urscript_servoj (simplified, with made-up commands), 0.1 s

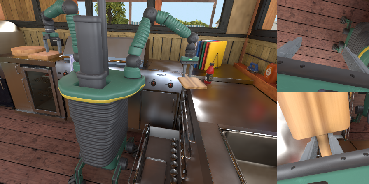R joints 32 17 -48 110 14 58 80, 170 -567 821, -1 -1 -100, -24 97 -1, 30. L joints 21 -10 -49 111 -8 76 -67, 137 498 930, 0 0 -100, 0 -100 0, 110. Torso joints 536. Base. Camera -933 -470 1154, 89 21 -41, 24 -97 3
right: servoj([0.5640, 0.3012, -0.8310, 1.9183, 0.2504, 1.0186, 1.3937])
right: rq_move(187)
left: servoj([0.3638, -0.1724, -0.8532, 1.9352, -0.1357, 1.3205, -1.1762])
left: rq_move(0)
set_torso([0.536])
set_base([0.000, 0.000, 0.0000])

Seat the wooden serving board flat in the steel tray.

right: servoj([0.4614, 0.1218, -0.9042, 2.1114, 0.1030, 0.9590, 1.5445])
right: rq_move(254)
left: servoj([0.3638, -0.1700, -0.8553, 1.9337, -0.1334, 1.3220, -1.1788])
set_base([0.000, 0.000, 0.0001])
